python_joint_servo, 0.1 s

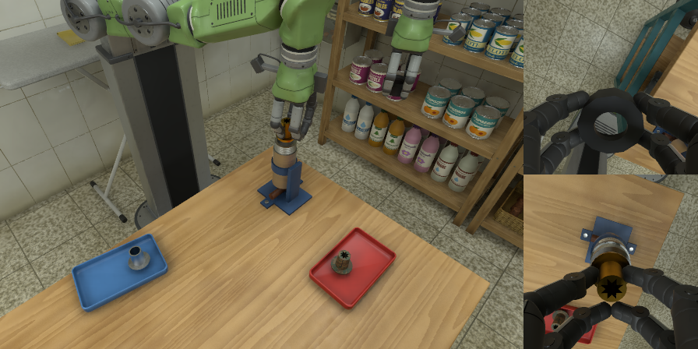R joints -23 15 71 25 59 -145 -33, 553 8 192, -1 2 -100, -40 91 2, 19, tips 18 -17 146, 18 18 146, -18 7 143, -18 -7 143. L joints 7 23 79 5 51 -137 166, 604 259 226, 0 0 -100, 52 -86 0, 39, tips 19 27 146, 18 -27 146, -18 -28 146, -18 28 146. Torso joints 779. Base. Camera 953 -398 625, -55 45 -70, 63 78 0
right.servo_j([-0.399, 0.264, 1.239, 0.441, 1.029, -2.523, -0.576])
right.gripper.move(0.019)
right.move_thumb(0.018, -0.017, 0.146)
right.move_index(0.018, 0.018, 0.146)
right.move_middle(-0.018, 0.007, 0.143)
right.move_ring(-0.018, -0.007, 0.143)
left.servo_j([0.115, 0.398, 1.386, 0.094, 0.899, -2.389, 2.902])
left.gripper.move(0.039)
left.move_thumb(0.019, 0.027, 0.146)
left.move_index(0.018, -0.027, 0.146)
left.move_middle(-0.018, -0.028, 0.146)
left.move_ring(-0.018, 0.028, 0.146)
torso.move(0.779)
base.move(0.000, 0.000, 0.000)

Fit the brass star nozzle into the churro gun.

right.servo_j([-0.397, 0.281, 1.226, 0.423, 1.033, -2.525, -0.575])
right.gripper.move(0.003)
right.move_thumb(0.018, -0.007, 0.143)
right.move_index(0.019, 0.005, 0.141)
right.move_middle(-0.018, 0.005, 0.142)
right.move_ring(-0.018, -0.005, 0.142)
left.servo_j([0.115, 0.397, 1.388, 0.094, 0.899, -2.389, 2.902])
left.gripper.move(0.024)
left.move_thumb(0.018, 0.008, 0.139)
left.move_index(0.021, 0.002, 0.135)
left.move_middle(-0.015, 0.002, 0.134)
left.move_ring(-0.015, -0.002, 0.135)
